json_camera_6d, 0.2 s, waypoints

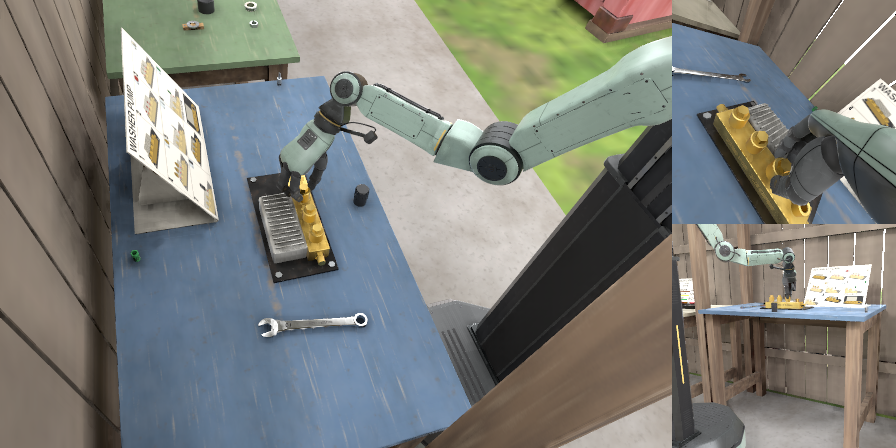R -78 -84 1159, -10 59 80, -78 45 -44, 25, tips 19 33 148, 31 77 150, 7 77 149, -13 49 73. Base. Camera 1817, 11 -59 -80
{"arm": {"position": [-0.078, -0.084, 1.159], "rotation": [0.623, 0.664, -0.414, -0.776, 0.455, -0.437], "gripper": 0.025, "thumb": [0.019, 0.033, 0.148], "index": [0.031, 0.077, 0.150], "middle": [0.007, 0.077, 0.149], "ring": [-0.013, 0.049, 0.073]}, "base": [0.000, 0.000, 0.000]}

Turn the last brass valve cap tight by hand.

{"arm": {"position": [-0.078, -0.083, 1.158], "rotation": [0.353, 0.773, -0.527, -0.930, 0.226, -0.291], "gripper": 0.010, "thumb": [0.021, 0.045, 0.146], "index": [0.030, 0.070, 0.148], "middle": [0.008, 0.073, 0.148], "ring": [-0.013, 0.050, 0.070]}, "base": [0.000, 0.000, 0.000]}
